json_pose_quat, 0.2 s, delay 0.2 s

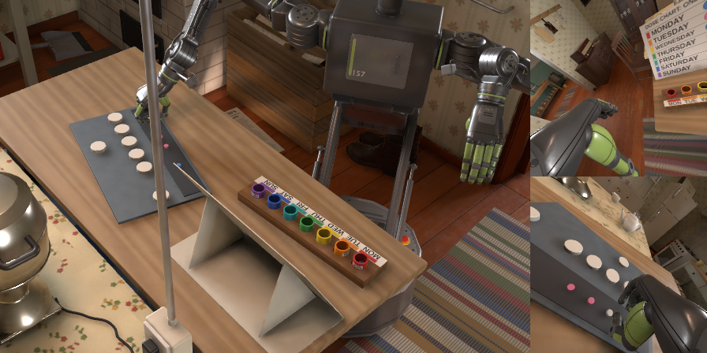R 229 -611 36, 2 -3 -100, 68 -73 3, 7, tips 17 31 107, 18 63 108, 6 44 74, -10 40 66, -21 39 59. L 436 246 285, 0 0 -100, -100 0 0, 96, tips 15 12 123, 21 -106 124, 4 -106 125, -13 -107 122, -28 -104 102. Base. Camera 1689 77 1262, -72 -17 -67, -26 96 4
{"right": {"position": [0.229, -0.611, 0.036], "rotation": [0.017, 0.931, 0.366, 0.003], "gripper": 0.007, "thumb": [0.017, 0.031, 0.107], "index": [0.018, 0.063, 0.108], "middle": [0.006, 0.044, 0.074], "ring": [-0.010, 0.040, 0.066], "little": [-0.021, 0.039, 0.059]}, "left": {"position": [0.436, 0.246, 0.285], "rotation": [0.001, -0.707, 0.707, 0.001], "gripper": 0.096, "thumb": [0.015, 0.012, 0.123], "index": [0.021, -0.106, 0.124], "middle": [0.004, -0.106, 0.125], "ring": [-0.013, -0.107, 0.122], "little": [-0.028, -0.104, 0.102]}, "base": [0.000, 0.000, 0.000]}

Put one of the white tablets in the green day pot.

{"right": {"position": [0.229, -0.611, 0.007], "rotation": [0.017, 0.930, 0.366, 0.003], "index": [0.018, 0.062, 0.108], "ring": [-0.010, 0.041, 0.066]}, "left": {"position": [0.437, 0.246, 0.285]}}
